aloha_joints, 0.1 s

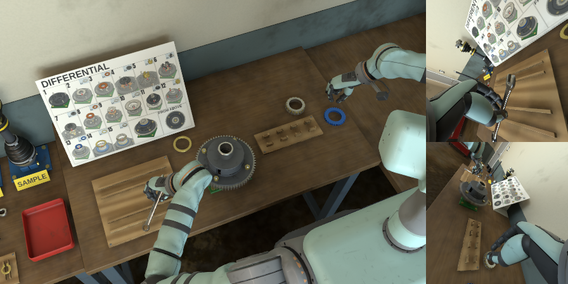R joints 53 72 -56 106 105 -55 0, 473 -229 203, 0 0 -100, 58 82 0, 0, tips 12 30 105, 13 48 106, 5 37 63. L joints 19 41 -30 109 46 -129 121, 428 347 84, -8 21 -98, -70 -71 -9, 8, tips 14 -30 104, 18 -52 106, 4 -49 104. Torso joints 328. Base. Camera -87 366 1180, 49 -18 -85, -37 -93 -1
[0.324, 0.722, -0.518, 1.909, 0.807, -2.254, 2.109, 0.10, 0.014, -0.030, 0.104, 0.018, -0.052, 0.106, 0.004, -0.049, 0.104, 0.917, 1.265, -0.969, 1.855, 1.831, -0.965, 0.001, 0.00, 0.012, 0.030, 0.105, 0.013, 0.048, 0.106, 0.005, 0.037, 0.063, 0.328, 0.000, 0.000, 0.000]

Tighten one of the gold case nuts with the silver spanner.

[0.345, 0.683, -0.486, 1.827, 0.806, -2.314, 2.141, 0.00, 0.015, -0.036, 0.102, 0.018, -0.045, 0.104, 0.003, -0.049, 0.104, 0.917, 1.265, -0.969, 1.855, 1.832, -0.964, 0.001, 0.00, 0.013, 0.031, 0.104, 0.013, 0.048, 0.105, 0.005, 0.037, 0.063, 0.328, 0.000, 0.000, 0.000]
